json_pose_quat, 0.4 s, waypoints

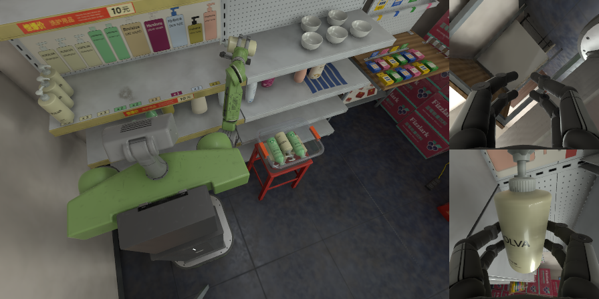R 576 -502 1191, 86 -47 -19, 8 -24 97, 65, tips 19 -41 146, 18 40 146, -18 40 146, -18 -40 146. L -67 234 452, -97 14 -19, 4 -71 -71, 20, tips 18 18 146, 18 -18 147, -18 -18 147, -18 18 147. Base. Camera -269 -109 1863, 45 -16 -88, -34 -94 0
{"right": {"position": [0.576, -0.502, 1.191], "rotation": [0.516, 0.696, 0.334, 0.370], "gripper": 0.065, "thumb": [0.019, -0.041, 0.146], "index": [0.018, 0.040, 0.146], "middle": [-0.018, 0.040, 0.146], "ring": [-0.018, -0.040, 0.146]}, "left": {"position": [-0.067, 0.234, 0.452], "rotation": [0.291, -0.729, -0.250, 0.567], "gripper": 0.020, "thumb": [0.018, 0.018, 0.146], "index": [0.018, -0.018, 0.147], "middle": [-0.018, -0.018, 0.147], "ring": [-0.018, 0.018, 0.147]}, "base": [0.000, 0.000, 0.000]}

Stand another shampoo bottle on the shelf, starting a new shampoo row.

{"right": {"position": [0.643, -0.367, 1.218], "rotation": [0.391, 0.680, 0.316, 0.534], "gripper": 0.050, "thumb": [0.019, -0.016, 0.141], "index": [0.018, 0.004, 0.137], "middle": [-0.018, 0.004, 0.136], "ring": [-0.018, -0.004, 0.136]}, "left": {"rotation": [0.290, -0.729, -0.251, 0.566], "gripper": 0.019, "index": [0.018, -0.017, 0.146], "ring": [-0.018, 0.018, 0.146]}}
